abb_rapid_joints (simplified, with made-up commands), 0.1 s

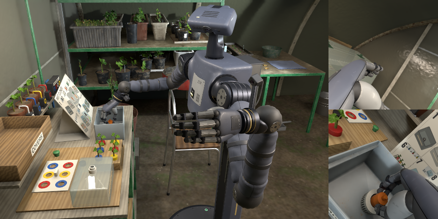R joints -6 54 3 105 53 -58 2, 476 -426 66, -1 0 -100, 99 15 -1, 20, tips 14 29 124, 24 63 125, 7 64 125, -10 41 57, -22 41 52. L joints 9 39 72 132 73 -79 61, 360 486 530, 86 -49 -13, -50 -79 -36, 96, tips 15 12 123, 21 -106 124, 4 -106 125, -13 -107 122, -28 -104 102. Torso joints 761. Base. Camera 564 1028 828, -25 -87 -43, -96 27 0
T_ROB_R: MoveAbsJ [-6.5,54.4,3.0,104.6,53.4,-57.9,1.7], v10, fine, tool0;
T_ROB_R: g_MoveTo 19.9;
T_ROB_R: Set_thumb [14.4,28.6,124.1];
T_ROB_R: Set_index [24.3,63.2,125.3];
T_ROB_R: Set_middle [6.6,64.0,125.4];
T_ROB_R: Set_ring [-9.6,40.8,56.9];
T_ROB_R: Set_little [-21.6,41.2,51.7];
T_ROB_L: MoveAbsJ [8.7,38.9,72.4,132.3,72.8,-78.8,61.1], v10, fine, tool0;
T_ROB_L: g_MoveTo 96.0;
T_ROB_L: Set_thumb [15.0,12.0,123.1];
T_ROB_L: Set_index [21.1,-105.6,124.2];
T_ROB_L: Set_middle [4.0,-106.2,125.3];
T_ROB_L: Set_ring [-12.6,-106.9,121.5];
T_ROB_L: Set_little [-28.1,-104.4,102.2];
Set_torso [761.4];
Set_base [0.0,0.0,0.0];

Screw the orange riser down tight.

T_ROB_R: MoveAbsJ [-4.9,45.9,3.6,110.4,29.5,-69.4,29.4], v400, fine, tool0;
T_ROB_R: g_MoveTo 4.9;
T_ROB_R: Set_thumb [17.8,49.8,117.1];
T_ROB_R: Set_index [22.2,52.6,122.0];
T_ROB_R: Set_middle [6.0,53.1,121.2];
T_ROB_R: Set_ring [-9.7,41.3,56.6];
T_ROB_R: Set_little [-21.3,41.2,51.6];
T_ROB_L: MoveAbsJ [8.8,39.0,72.4,132.3,72.8,-78.8,61.3], v10, fine, tool0;
Set_base [-0.1,0.0,0.0];
